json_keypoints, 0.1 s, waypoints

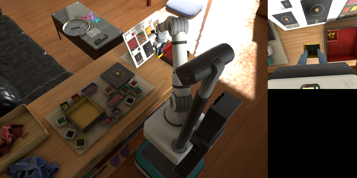R 505 -335 144, 0 0 -100, -2 -100 0, 34. Base. Camera -212 643 1308, 42 -41 -81, -70 -71 0
{"arm": {"points": [504.3, -335.0, 263.6, 505.3, -307.5, 143.7, 504.3, -361.6, 143.5]}, "base": [0.0, 0.0, 0.000]}

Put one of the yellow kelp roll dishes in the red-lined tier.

{"arm": {"points": [510.8, -367.3, 263.8, 512.1, -338.4, 143.8, 509.5, -396.7, 143.9]}, "base": [0.7, 0.0, 0.000]}
